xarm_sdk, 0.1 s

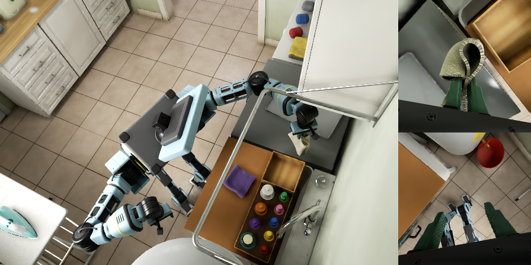R 341 -281 166, 1 0 -100, -31 -95 -1, 66. L 570 450 193, 0 0 -100, -59 -81 0, 11. Base. Camera 862 -259 1596, -43 25 -87, 71 68 -16
right.set_servo_cartesian([341.2, -281.1, 165.9, -179.6, -0.2, -18.1])
right.set_gripper_position(511)
left.set_servo_cartesian([570.2, 450.3, 193.5, 179.9, 0.1, -35.8])
left.set_gripper_position(82)
base.move(0.0, 0.0, 0.0)

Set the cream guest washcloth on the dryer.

right.set_servo_cartesian([341.3, -281.1, 165.9, -179.7, -0.2, -18.1])
left.set_servo_cartesian([569.3, 463.7, 186.5, 179.9, 0.1, -42.3])
left.set_gripper_position(59)
